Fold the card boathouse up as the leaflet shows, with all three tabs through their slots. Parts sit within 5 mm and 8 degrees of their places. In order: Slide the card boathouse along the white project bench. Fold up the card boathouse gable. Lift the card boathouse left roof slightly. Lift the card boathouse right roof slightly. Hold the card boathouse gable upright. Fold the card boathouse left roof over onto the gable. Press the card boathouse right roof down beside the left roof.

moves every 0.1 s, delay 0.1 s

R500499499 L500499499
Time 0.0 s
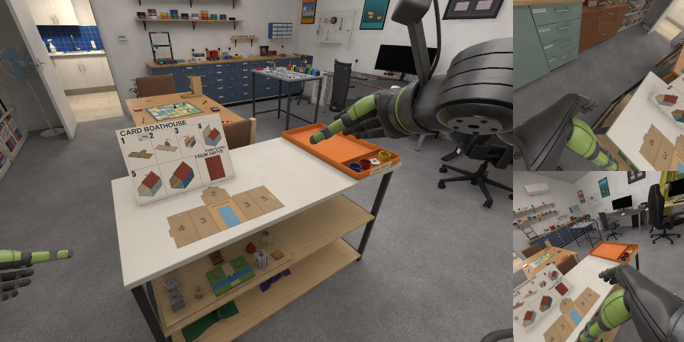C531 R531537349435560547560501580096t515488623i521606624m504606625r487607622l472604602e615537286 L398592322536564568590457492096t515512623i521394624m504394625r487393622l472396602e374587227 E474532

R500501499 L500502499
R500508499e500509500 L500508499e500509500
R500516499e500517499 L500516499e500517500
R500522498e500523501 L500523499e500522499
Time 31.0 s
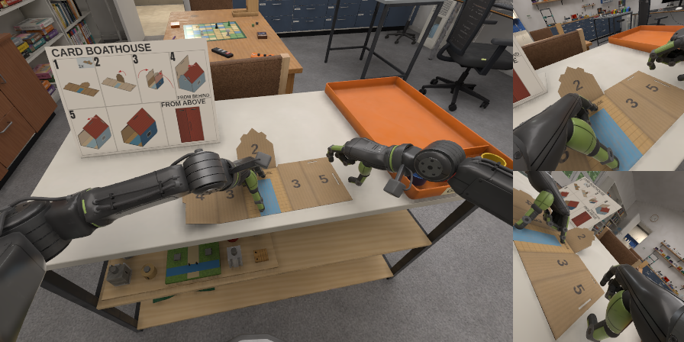C546 R554612357481594529436466569038t515510613i515583614m506544574r490540566l479539560e622571266 L500616346543590498494500400067t518510624i516400626m506457572r490460563l479461557e406583297 E498546

R500504502500498500500 Lr500499500
R500509506500496500500 Li499498499m500500501r500500501l500500501
R498510505500496500500 Lt497498501
R496507501e498501504 Lr500500501
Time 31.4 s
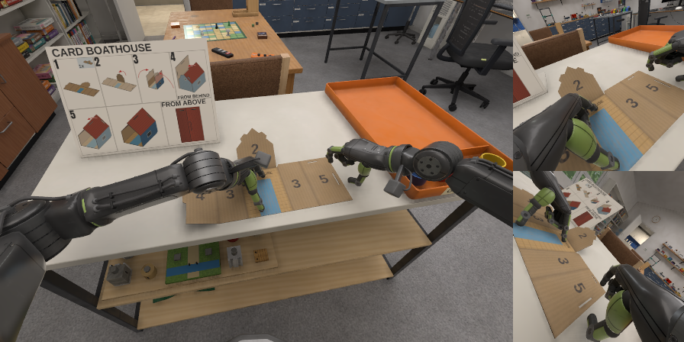C546 R554615359480594528434466567038t515510613i515583614m506544574r490540566l479539560e621573268 L500616346543590497494500400067t518511623i516401626m506457571r490460563l479460557e406583297 E498546

R494503498 Lt497498501m500500501r500500501l500500501
R492500497
R490500498 Lm500500501r500500501
R490500498
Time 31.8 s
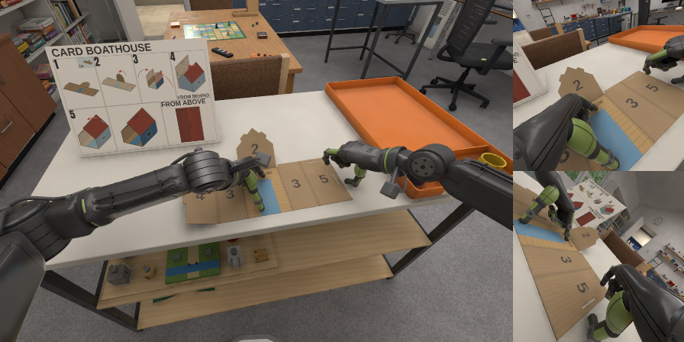C546 R551616359480594528433466566037t514511613i515583614m506544574r490540566l479539560e620573269 L500616346543590498494500400066t518510624i516401626m506457572r490460564l479461558e406583297 E498546

R492499498
R494498498
R496495499t504501501
R496492499t505501501 Lt498497501i500498499
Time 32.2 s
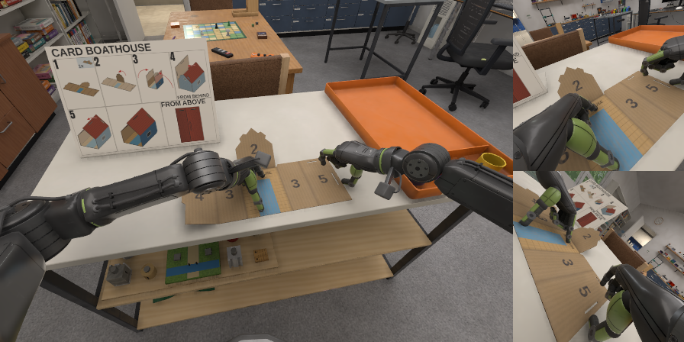C546 R550616358480594528433466566038t512510613i515583614m506544574r490540566l479539560e620573270 L500616346542591498494500400067t517511623i515401626m506457573r490460565l479461558e405583297 E498546

R495486498t506502500 Lt498496501m500500499r500500499
R494481498 Ll500500499
R491477497t507503499
R488477496 Lm500500499
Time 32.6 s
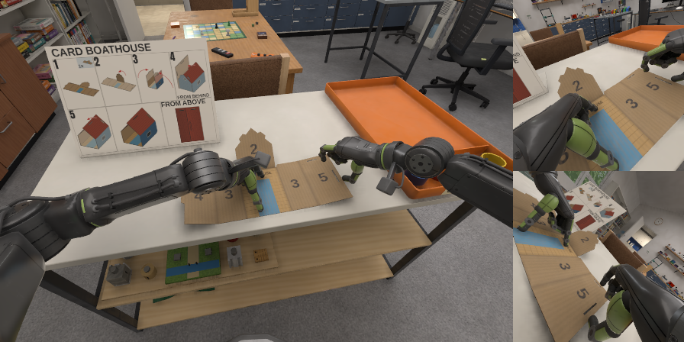C546 R549610358480594528432466566039t513510614i515583614m506544574r490540566l479539560e620572270 L500616346542591498494500400067t516511623i515402626m506457572r490460564l478461558e405583297 E498546

R485478496
R483480496t507502499
R495484499 Lt499496501
R512488502t507499502i500502503 Lt499497501i500496499
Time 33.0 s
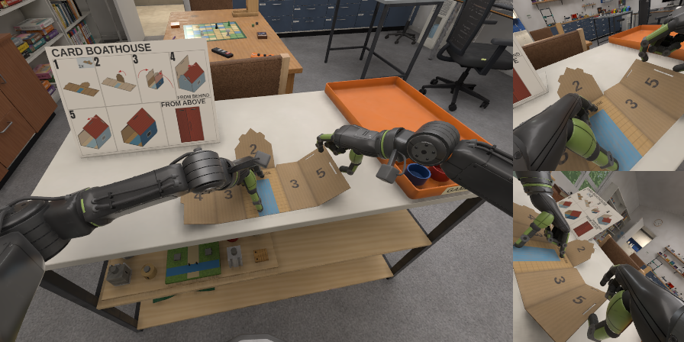C546 R544601357480594528432466565036t515512613i515583614m506544574r490540566l479539560e620570272 L500616346542591498494500400067t516512623i515402626m506457571r490460564l478461557e405583298 E498546

R521493504496503504500 Lm500500501
R519498504492506507500t499497504i500502504 Ll501500501
R515503503489507509500t496497505i500502504 Lt499496501i500499500
R514504503488507509500t495497504i500502503 Lt499497501i500499500
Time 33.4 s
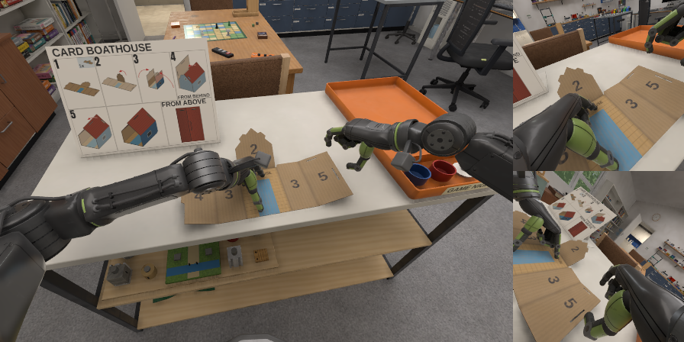C546 R552600359475594521439467572040t520510616i515585618m506544574r490540566l479539560e621569270 L500616346542591497494500400068t516511623i515399625m506457572r490460564l479461558e406583298 E498546

R514503503488508509500t497497505i500503504
R514503503489508509500 Lt499495501i500501500l500500499
R514504503489507509500t498497504i500503504 Lt499496501i499500500m500500499
R513504503488507509500t500497503 Li500499500
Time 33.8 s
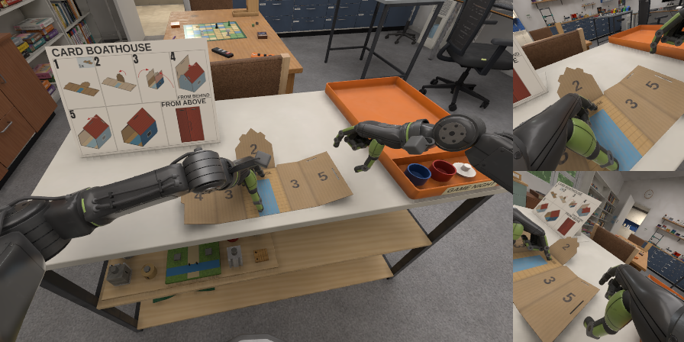C546 R558602360463593508452473584046t516506622i515589623m506544574r490540566l479539560e622569269 L500616346542591498494500400068t516512623i515401626m506457572r490460564l479461558e406583297 E498546

R511506502488507509500t502497502i500502502 Lt499496501i500498499
R508508500488507509500t503497501 Lt499497501
R504510499488507509500t499499500 Li500498499m500500501l500500501
R501512498489508509500t498499500 Lr500500501
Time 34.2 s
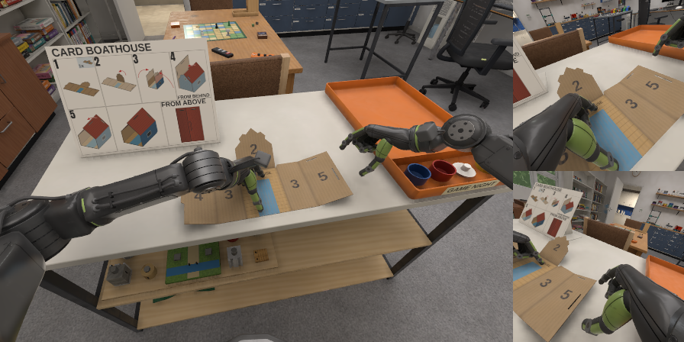C546 R562605360450587496465484592051t517502625i515592626m506544574r490540566l479539560e621571270 L500616346542591497494500400068t516512623i515401626m506457571r490460564l479461557e406583297 E498546

R499514497489508509500e500502499 Lt499496501
R499513496489507509500 Lt499495501i499498499
R499510497490506508500 Lm500500499r500500499l500500499
R499508497493505506500 Li500499500
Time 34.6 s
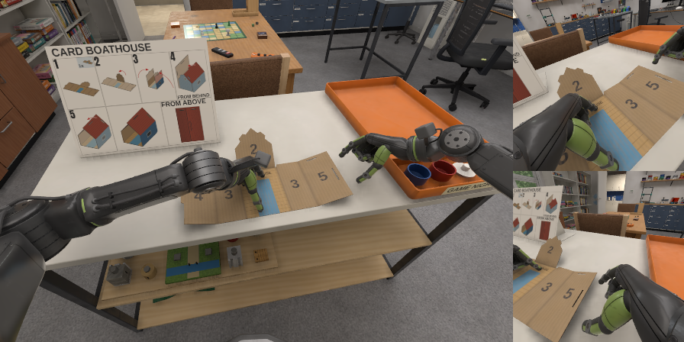C546 R562611359438577489477496597051t515501625i515592626m506544574r490540566l479539560e621572269 L500616346542591498494500400068t516512623i515401626m506457572r490460564l479461558e406583297 E498546

R499505498496503503500 Li500498500
Lt499496501
Li500498499
Lm500500501
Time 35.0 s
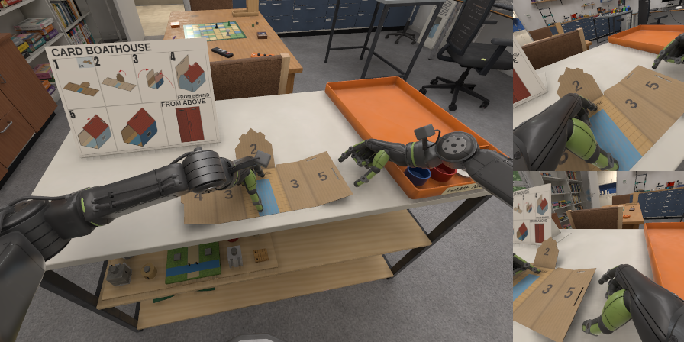C546 R561613358434574487481500598051t515501625i515592626m506544574r490540566l479539560e621573269 L500616346542591497494500400069t516512623i515400626m506457571r491460563l478461557e406583298 E498546

R499499499 Lr500500501l501500501
R494504498 Li500497499
R489511497 Lt500497501m500500501
R486510496
R486504496 Lt499497501
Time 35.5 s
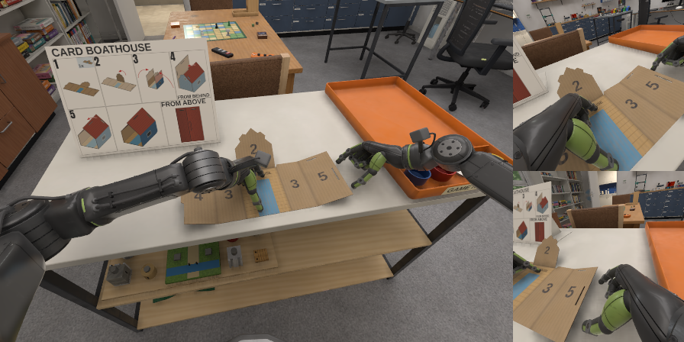C546 R559616358434574487481500598051t515501625i515592626m506544574r490540566l479539560e620574269 L500616346542591497494500400069t516512623i515400626m506457572r491460564l479461558e406583298 E498546

R487500497
R487499497 Lr499500501
R490491497500500501500 Ll500500501
R494481498499500503500
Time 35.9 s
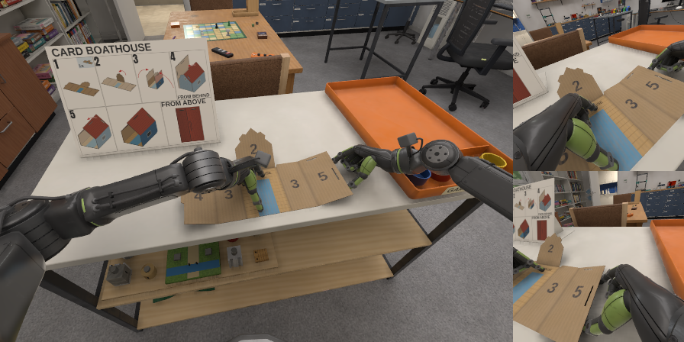C546 R553616356434574487480500598052t515501625i515592626m506544574r490540566l479539560e620574270 L500616346542591497494500400069t516512623i516400626m506457573r490460565l479461558e406583297 E498546

R492470497498500507500
R485462496498500510500 Lm500500501
R478459495498500511500
R473462494498500511500e500494504
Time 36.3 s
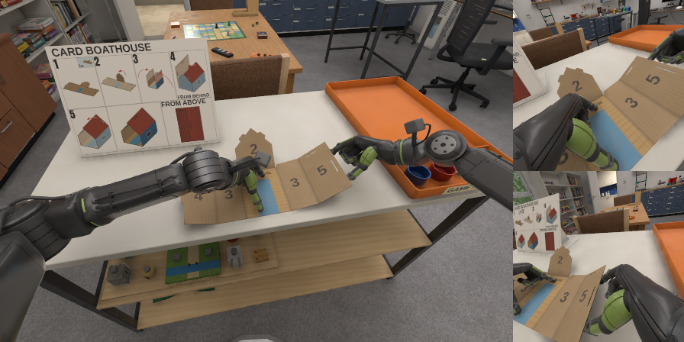C546 R548602355426566485481500598052t515501625i515592626m506544574r490540566l479539560e620572270 L500616346542591497494500400068t516512623i516400626m506457573r490460565l479461559e406583297 E498546

R467466493498500510500t500499500i500501500
R463470491498500508500t500504500i500497500m500500499r500500499l500500499
R459477491499500505500t501509501i501492501m500500497r500500497l501500497
R457482491500500503500t501512501i501489501
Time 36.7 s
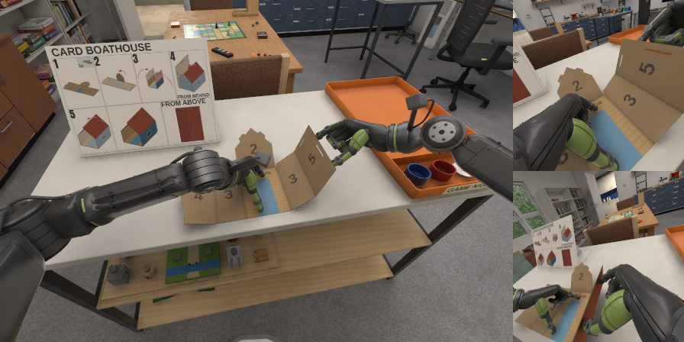C546 R533588353418555484481500598049t515503625i515591626m506544574r490540565l479539559e619571274 L500616346542591497494500400069t516512623i516400626m506457574r490460565l479461559e406583298 E498546

R454488490t500507500i500493500m500500497r500500497l501501497
R454494490t500493499i500507499m500500502r500500502l500500502
R465498492i500511499r500500502l500500502
R481499495i500508499m500500503
